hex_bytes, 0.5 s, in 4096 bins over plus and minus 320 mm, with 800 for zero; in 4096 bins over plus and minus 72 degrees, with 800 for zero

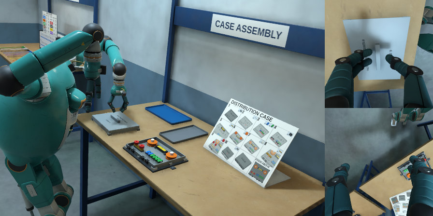R -212 397 1094, 1 100 0, -2 0 100, 126, tips 0 -75 146, 12 74 147, -12 74 147. L -190 668 1734, 1 100 0, -88 1 -47, 29, tips 0 23 146, 12 -22 147, -12 -23 146. Base. Camera 780, 3 34 94, 100 -9 0

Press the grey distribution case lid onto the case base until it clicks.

8008008008008008000008008008008008008008008008007557FD8417FC802790C53800800800800800800800800800800800800
